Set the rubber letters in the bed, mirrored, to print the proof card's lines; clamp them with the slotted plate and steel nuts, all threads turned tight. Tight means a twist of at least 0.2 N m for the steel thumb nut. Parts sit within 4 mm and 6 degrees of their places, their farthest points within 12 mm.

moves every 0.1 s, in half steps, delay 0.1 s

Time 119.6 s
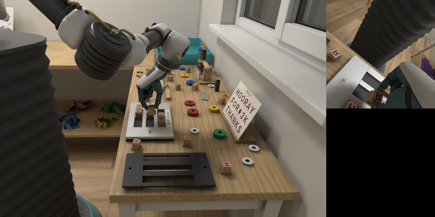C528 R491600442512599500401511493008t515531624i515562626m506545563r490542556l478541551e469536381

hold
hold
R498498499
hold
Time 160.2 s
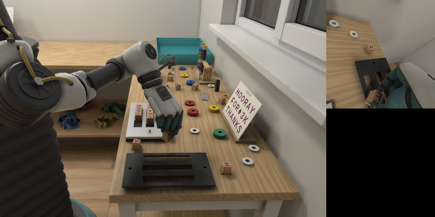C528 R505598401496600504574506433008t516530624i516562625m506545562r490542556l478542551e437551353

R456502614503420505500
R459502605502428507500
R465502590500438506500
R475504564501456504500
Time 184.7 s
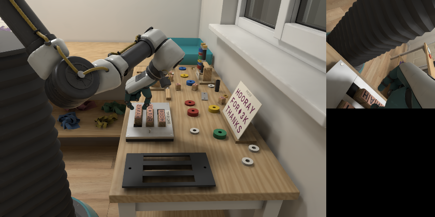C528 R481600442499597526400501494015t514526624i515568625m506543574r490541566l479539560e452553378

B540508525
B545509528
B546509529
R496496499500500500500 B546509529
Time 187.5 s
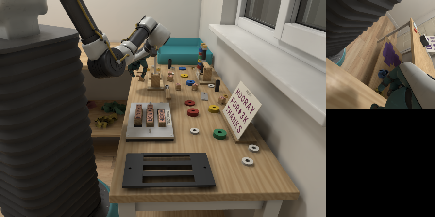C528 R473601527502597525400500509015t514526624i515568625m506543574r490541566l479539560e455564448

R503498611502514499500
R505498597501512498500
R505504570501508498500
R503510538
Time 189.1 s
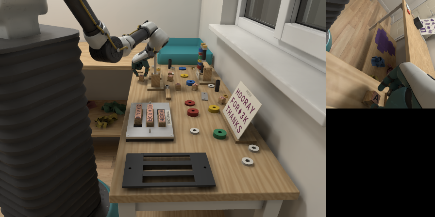C528 R474611552505597525402500520015t514526624i515568625m506543574r490541566l479539560e449559476

hold
hold
hold
Rt500504500i500496500
hold
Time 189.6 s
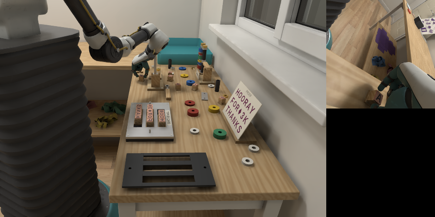C528 R474612552505597525402500520015t514526624i515568625m506543574r490541566l479539560e449559476

Rt500504500i500495500
Rt500504500i500495500
Ri500495500
Rt501503499i501496499
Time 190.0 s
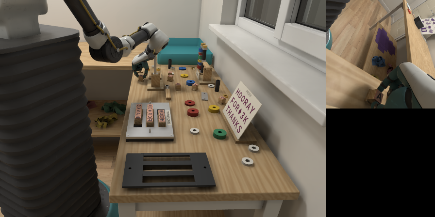C528 R474612552505597525402500520009t515530624i515564626m506543574r490541566l479539560e449559476

Rt501509498i501491497m500500497r500500498l501501498
Rt501514496i502487495r500500497
Rm500500497l501500497
Rt501515496i502487496m500500497r500500497l500500497
R498494499m500500497r500500497
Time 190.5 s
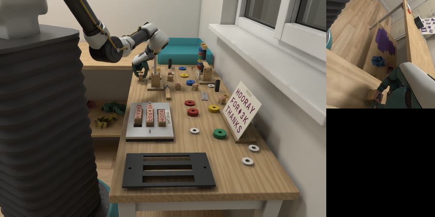C528 R474612552505597525402500520008t515530624i515562625m506544571r490541563l479540557e449559476

R499476498m500500497l500500498
R498458493500504500500t502514496m500500497r500500497l501501498
R497448468500518500500
R495448438500534500500i502486496m500500497r500501497l500501498
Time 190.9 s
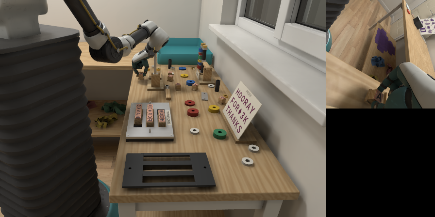C528 R474608551505597525402500521007t515531624i515563625m506544568r490540560l479540554e449559475

R493458408499548498500
R493470390499562498500m500500497l500500498
R495482376499574498500r499501498l500501498
R498490372499580498500
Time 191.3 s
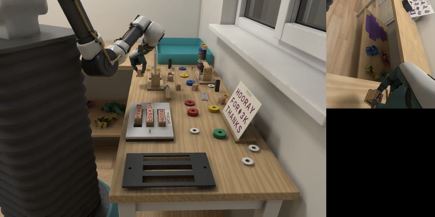C528 R474600535514597521414502550007t515531624i515562625m506544565r490541557l479541552e447567451

R502496371496584499500m500501499r500501499
R508498373496588499500
R513498377496594499500
R520498381497598497500
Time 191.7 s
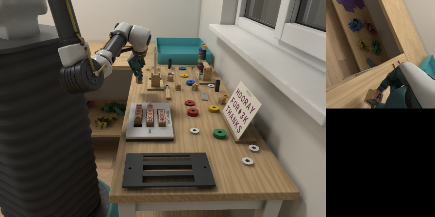C528 R475599508524597508456504590008t515531624i515562625m506545563r490542556l478542551e442564415

R527498385496600499500
R533498393494600498500
R541500404494600500500
R547502410494602500500
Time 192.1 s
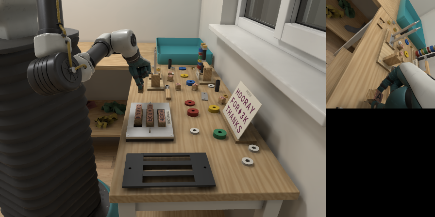C528 R480599484522597489522506597008t515531624i515562625m506545563r490542556l478542551e435553393

R555500418494602500500
R561500426493604502500
R565500436495600503500
R566500444495594503500
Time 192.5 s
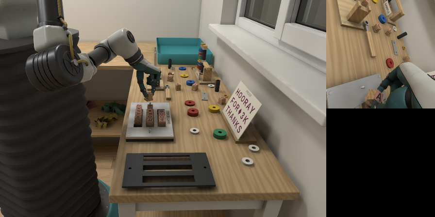C528 R490599466506597475580510559008t515531624i515562625m506545563r490542556l478542551e441548388

R555502460496576501500
R538506476496552501500
R518506489498528501500
R507502496498512499500
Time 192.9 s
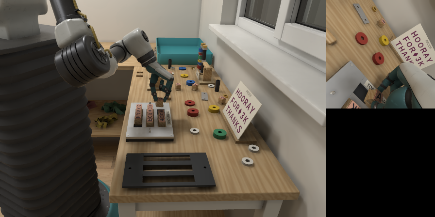C528 R501600457491596474599512510008t515531624i515562625m506545563r490542556l478542551e455544390

hold
R499498502498500499500
hold
R499502504
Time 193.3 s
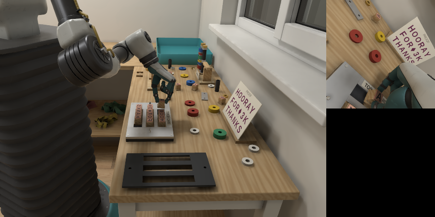C528 R501601456489596474599512505008t515531624i515562625m506545563r490542556l478542551e456545391

R499512504498502499500
R497522503498502501500
R497526503498502501500
R497524503
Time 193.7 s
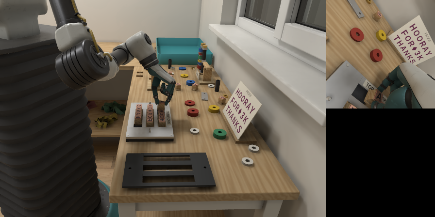C528 R501603456489596473599513504008t515531624i515562625m506545563r490542556l478542551e453548393

R499518504
R501512502
R502506501
R502502499501500498500
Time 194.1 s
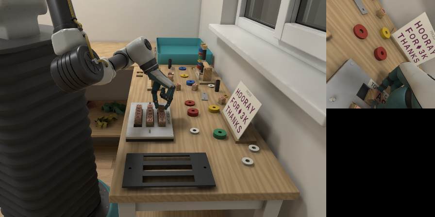C528 R501607456489596473599513503008t515531624i515562625m506545563r490542556l478542551e449551395

R501502498500500492500
R496504501501500484500
R491506502501500482500
R491506504501500484500
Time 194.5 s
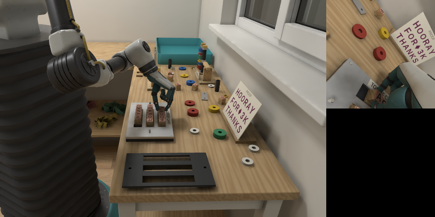C528 R502608456494596473600507503008t515530624i515562625m506545563r490542556l478542551e445553395

hold
hold
hold
Rt501510497i502490497
Rt500503499i500497499
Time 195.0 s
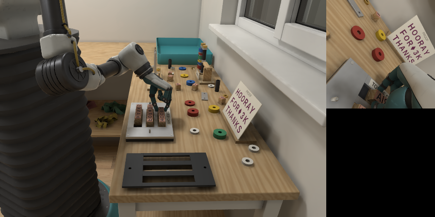C528 R501609456501596474600500503009t515530624i515562625m506545563r490542556l478542551e439555396

Rt500499500i500501500
Rt500497500i499504500
Rt500496500i500505500
hold
Rm500500502r500498502l500499501
Rm500499506r500497503l501497503
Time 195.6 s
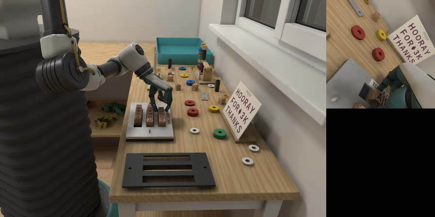C528 R501610456501596474600500503015t515526624i515567625m506545563r490542556l478542551e439555396

R499492502m500499507r500499506l501498505
R499476504r500501504
R504460514500496500500r500501503l500500503
R524460547504484501500m500500502r500500502l500500503
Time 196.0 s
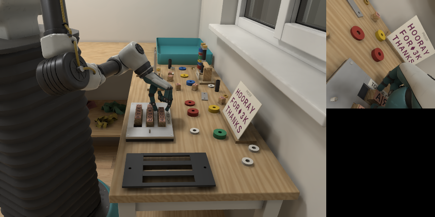C528 R501608456501596474600500503016t514526624i515568626m506544569r491540561l479539555e440554396

R545470580508472500500m500500502r500499503l500500502
R561484605512464501500m500500502l500500502
R565494613512462503500m500500502r499500502l500500502
R564496615512460503500m500500502r499500502
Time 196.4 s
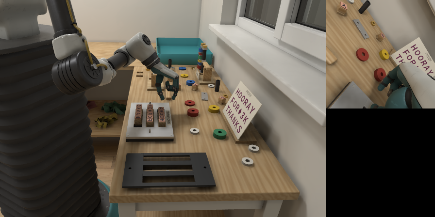C528 R509602470504598479598500520016t514525624i515568626m506543572r491540564l479539558e448556402

R564496615513460504500m500500502
R564498615513460504500r500500501
R565498613513460506500
R566498615513458506500
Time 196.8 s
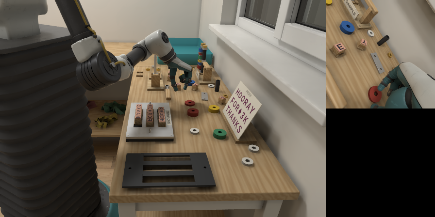C528 R522602493505599488589501546015t514525624i515568626m506543574r490540566l478539560e457560418

R567498613510460507500
R562498608510462507500
R554500595508468507500
R537504567507476504500
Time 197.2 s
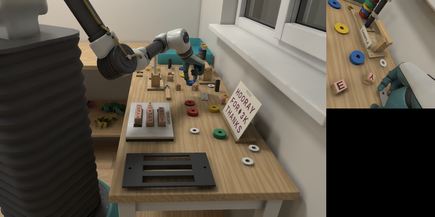C528 R536602516502600496572502569015t514525624i515568626m506543574r490540566l478539560e466559439

R520510539506486502500
R506508514
hold
R496496499500500500500
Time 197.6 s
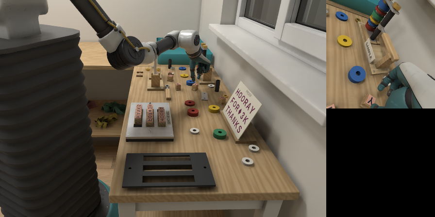C528 R541604526500600500564500577015t514525624i515568626m506543574r490540566l478539560e470556451

hold
hold
R499504498
R497512495
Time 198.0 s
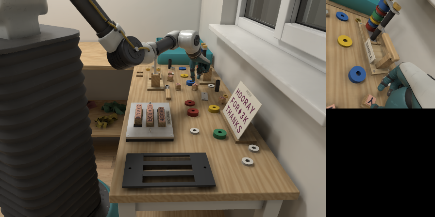C528 R541604526499600500564501577015t514525624i515568626m506543574r490540566l478539560e470556451

R495522494501498498500
R496528499
R496528499
R498520499
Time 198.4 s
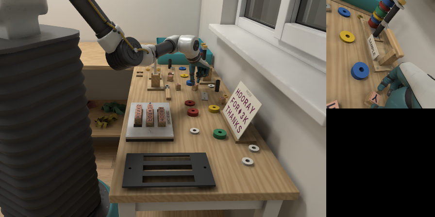C528 R541610526500600500563500578015t514525624i515568626m506543574r490540566l478539560e469557451

R498510499
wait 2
Rt501501500i500498500
Rt501505500i500495500
Ri500495500
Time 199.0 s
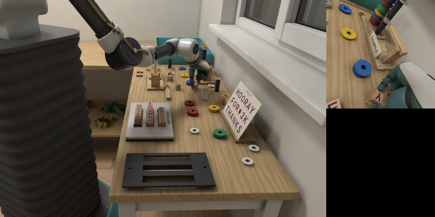C528 R541612526500600500563500578015t515526624i515568626m506543574r490540566l478539560e468557452

Rt500504500i500494500
Rt500504500i501494500
Rt500503499i501495498
Rt500509497i501491496m500500498r500500497l501500498
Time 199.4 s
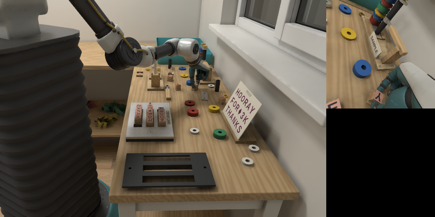C528 R541612526500600500563500578009t515529625i515563626m506543574r490540566l478539560e468557452

Rt501514495i502486495m500500497
Ri501488496m500500497r500500497l501500497
Ri502488496m500500497r500500497l501500497
Ri502487496m500500497r500500497
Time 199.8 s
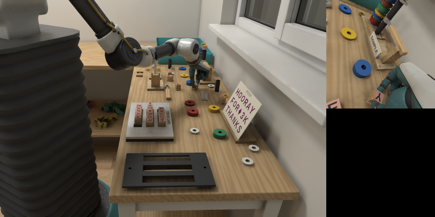C528 R541612526500600500563500578008t515530624i515562625m506544571r490540563l479539557e468557452

R498484499m500500497r500500497l500500498
R498466499m500500497r500500497l500500498
R490446485500486500500
R475436464501464498500m500500497r500501497l500501498
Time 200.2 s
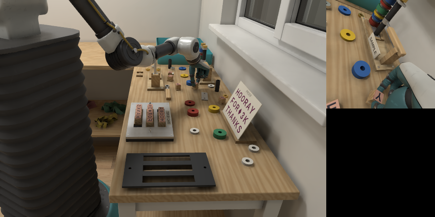C528 R541610526500600500563500578008t515530624i515562625m507544568r490540560l479539554e469557451

R461444441502440499500
R451464425504424499500m500500497l500501498
R445482417504416501500
R443490417504412501500m500501498r500501499l500501499
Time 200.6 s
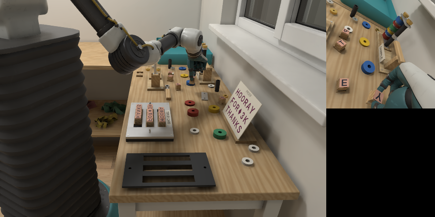C528 R535600515501600501531498595008t515530624i515562625m507544565r490540557l478540552e476551430

R443494419505412504500
R442496414505408504500
R439496409505404504500t502513497r499502499
R438496407505402506500
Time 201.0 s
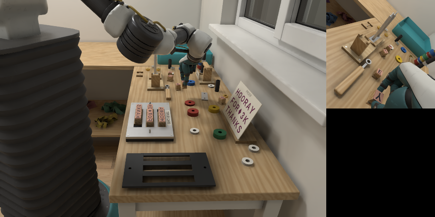C528 R524599498499600504470496595008t515530624i515562625m507545563r490541556l478541551e486534413

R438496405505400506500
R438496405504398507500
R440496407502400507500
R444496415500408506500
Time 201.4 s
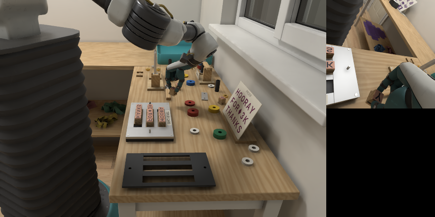C528 R511599479493600505416492554008t516530624i515562625m507545563r490543556l478541551e490526409

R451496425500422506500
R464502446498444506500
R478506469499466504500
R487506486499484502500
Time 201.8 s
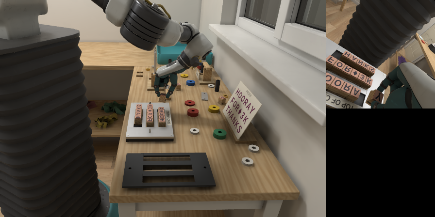C528 R502599464488599501401488503008t516531624i515562625m507545563r490543556l478541551e488526407

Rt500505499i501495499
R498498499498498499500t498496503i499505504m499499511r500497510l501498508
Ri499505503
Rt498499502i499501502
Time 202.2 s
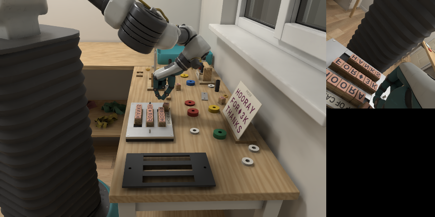C528 R501600462488599499401488496000t516540623i517553624m507544565r490542558l478541553e487528407

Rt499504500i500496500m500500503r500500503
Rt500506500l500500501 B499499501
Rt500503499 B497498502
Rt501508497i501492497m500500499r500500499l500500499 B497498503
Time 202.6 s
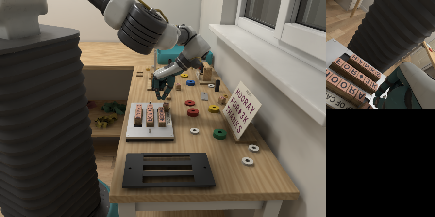C528 R501600462488599499401488496000t515540624i516553626m506543574r490540566l479539559e487528407

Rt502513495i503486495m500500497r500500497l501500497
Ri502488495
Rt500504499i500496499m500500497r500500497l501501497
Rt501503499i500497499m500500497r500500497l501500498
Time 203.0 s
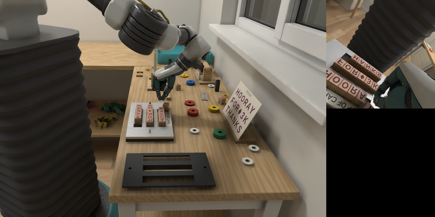C528 R501600461488599499401488495000t515542624i518552625m506543572r490540564l479539557e488528407

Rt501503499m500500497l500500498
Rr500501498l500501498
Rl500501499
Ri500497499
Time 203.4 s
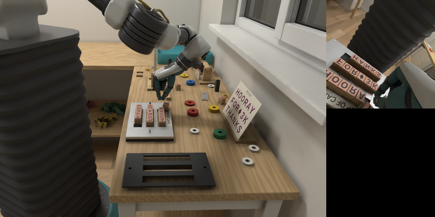C528 R501600462488599499401488495000t515541624i517552626m506543568r490540561l479540555e488528407

Rr500501500
hold
R499496502498502499500t500503499l501500501
R506494502492514493500t500499500i500501500m500500501r500500501
R513490504482530489500t500490500i499510501m500500504r500500502l500500502
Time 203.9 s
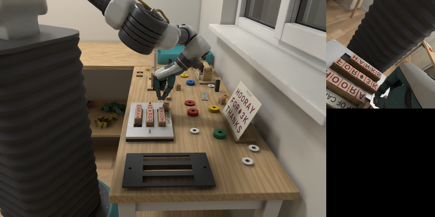C528 R501600462488599498401488497000t515541624i517552626m506543568r490541560l479541555e488528407

R517488505477538485500t500485500i498516500m500500506r500500504
R517488505477538485500t500486500
R512492503486524490500l500500502
Rr500500502
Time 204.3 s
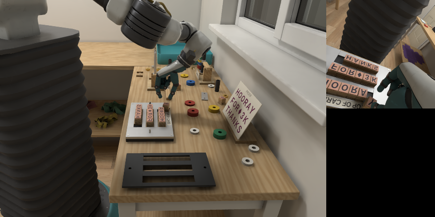C528 R505598462496599486402499522013t515527624i515567626m506543574r490541564l478541556e490525406

hold
R498498501500500500500i500501500r500499501l500499501
hold
R498502501
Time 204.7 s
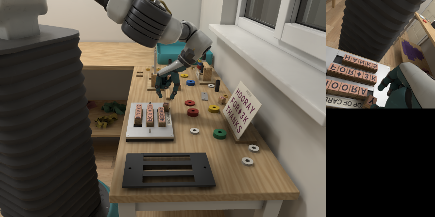C528 R505598462496599485403500524016t515525624i515569626m506543574r490541566l478540558e490524406

R499512502500502500500t500501500l501500501
R499522502l501500501
R498530501
R498532501
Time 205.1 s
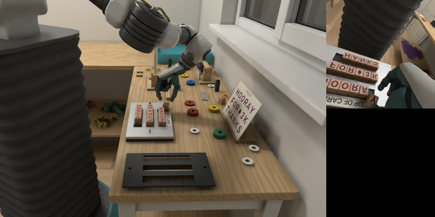C528 R505602462496599485403500525016t515525624i515569626m506543574r490540566l479540559e488527407

R498526501l500499500
R498514501
hold
hold
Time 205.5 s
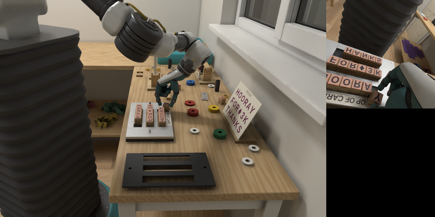C528 R505607462496599485403500525016t515525624i515569626m506543574r490540566l479539559e485534409

hold
Rt500504500i500495500
hold
Rt500504500i500495500
Rt500504500i500495500
Ri500494500
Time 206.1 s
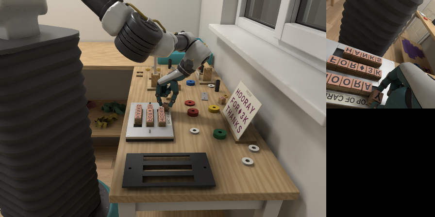C528 R505607462496599485403500525010t515529624i515565626m506543574r490540566l479539559e485534409

Ri501495498
Rt501508497i502490496m500500497r500501498l500501498
Rt501514495i502486494r500500497l501500497
Ri502487496m500500497r500500497l501501497
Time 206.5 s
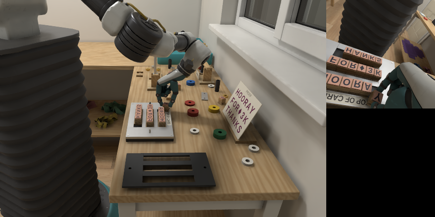C528 R505607462496599485403500525009t515529625i516562625m506543574r490540565l479539559e485534409

Rt502515496m500500497r500500497l501501497
R498488501t502514496m500500497r500500497
R500472500m500500497r500500497l500500498
R500456500m500500497r500500497l500500498
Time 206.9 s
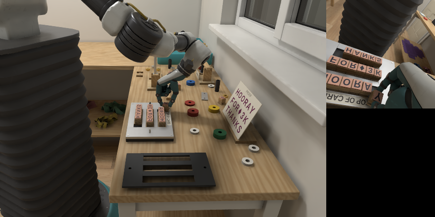C528 R505607462496599485403500525008t515530624i516562625m506544569r490540561l479540555e485533409

R498452501
R498460501m500500497r500501497l500501498
R498478501
Rm500500497l500501498
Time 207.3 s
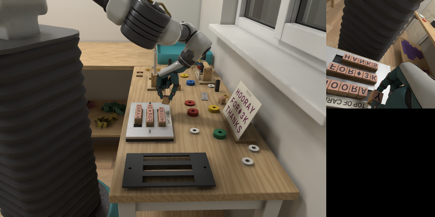C528 R505599462496599485403500525008t515530624i516562625m506544566r490541558l479540553e490524406

Rm500501498r499501499
hold
hold
Rm500501499r500502499 B502501498
B505501496
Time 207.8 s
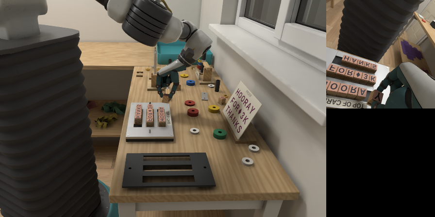C528 R505598462496599485403500525008t515530624i516562625m506545563r490542556l478541551e490523406

B505501496
hold
hold
hold
